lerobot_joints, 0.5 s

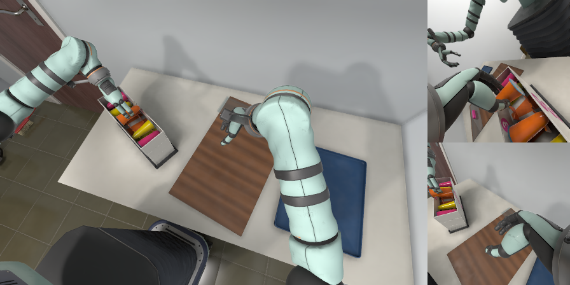R joints 58 46 -28 91 115 -106 71, 510 -142 322, -42 37 -83, 89 32 -31, 37, tips 13 15 105, 18 65 106, 3 64 105. L joints 54 46 -34 69 145 -115 -44, 497 216 222, -5 -13 -99, 31 94 -14, 21, tips 13 -23 105, 18 -57 105, 3 -56 105. Torso joints 322. Base. Camera 304 -234 760, 36 22 -91, 43 -90 -5
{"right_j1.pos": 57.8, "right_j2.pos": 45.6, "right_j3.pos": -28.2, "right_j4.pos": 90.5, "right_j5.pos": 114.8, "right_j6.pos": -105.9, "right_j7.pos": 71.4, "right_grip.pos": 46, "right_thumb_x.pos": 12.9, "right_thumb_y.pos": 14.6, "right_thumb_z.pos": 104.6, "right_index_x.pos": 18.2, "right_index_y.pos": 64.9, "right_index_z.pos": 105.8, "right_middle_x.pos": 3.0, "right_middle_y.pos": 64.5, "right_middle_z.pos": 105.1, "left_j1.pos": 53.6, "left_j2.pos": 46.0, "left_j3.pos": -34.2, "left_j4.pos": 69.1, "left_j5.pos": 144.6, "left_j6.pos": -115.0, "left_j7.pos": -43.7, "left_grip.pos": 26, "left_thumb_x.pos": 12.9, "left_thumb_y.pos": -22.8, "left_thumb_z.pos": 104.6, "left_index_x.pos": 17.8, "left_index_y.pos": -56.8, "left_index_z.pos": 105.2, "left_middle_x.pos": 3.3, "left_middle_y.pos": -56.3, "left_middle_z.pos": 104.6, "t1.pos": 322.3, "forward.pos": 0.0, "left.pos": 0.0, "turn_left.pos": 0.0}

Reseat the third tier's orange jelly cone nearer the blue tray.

{"right_j1.pos": 57.7, "right_j2.pos": 45.6, "right_j3.pos": -28.2, "right_j4.pos": 90.6, "right_j5.pos": 114.8, "right_j6.pos": -105.9, "right_j7.pos": 71.4, "right_grip.pos": 46, "right_thumb_x.pos": 13.1, "right_thumb_y.pos": 14.6, "right_thumb_z.pos": 104.6, "right_index_x.pos": 18.2, "right_index_y.pos": 65.0, "right_index_z.pos": 105.8, "right_middle_x.pos": 3.1, "right_middle_y.pos": 64.6, "right_middle_z.pos": 105.1, "left_j1.pos": 51.2, "left_j2.pos": 41.9, "left_j3.pos": -34.7, "left_j4.pos": 63.1, "left_j5.pos": 140.1, "left_j6.pos": -114.1, "left_j7.pos": -49.5, "left_grip.pos": 8, "left_thumb_x.pos": 14.3, "left_thumb_y.pos": -33.8, "left_thumb_z.pos": 102.0, "left_index_x.pos": 17.4, "left_index_y.pos": -48.5, "left_index_z.pos": 103.2, "left_middle_x.pos": 3.4, "left_middle_y.pos": -54.2, "left_middle_z.pos": 104.3, "t1.pos": 322.3, "forward.pos": 0.0, "left.pos": -0.1, "turn_left.pos": 0.0}
